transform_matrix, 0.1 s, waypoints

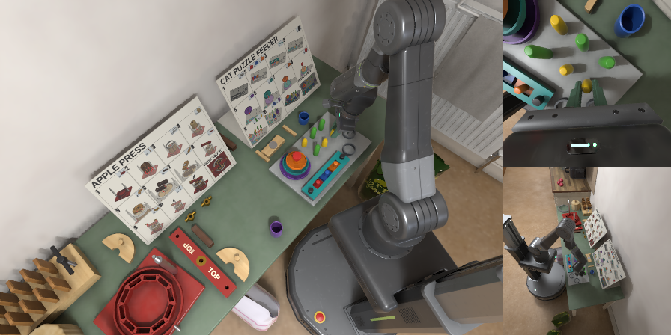R 462 -66 50, 8 18 -98, 91 -42 0, 19. Base. Camera -38 448 1068, 43 -15 -89, -39 -92 -3
matrix: 0.414 0.906 0.084 0.462 0.888 -0.423 0.182 -0.066 0.200 -0.001 -0.980 0.050; gripper: 0.019
base: 0.000 0.000 0.000

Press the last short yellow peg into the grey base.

matrix: 0.414 0.906 0.084 0.462 0.888 -0.423 0.182 -0.066 0.200 0.000 -0.980 0.040; gripper: 0.000
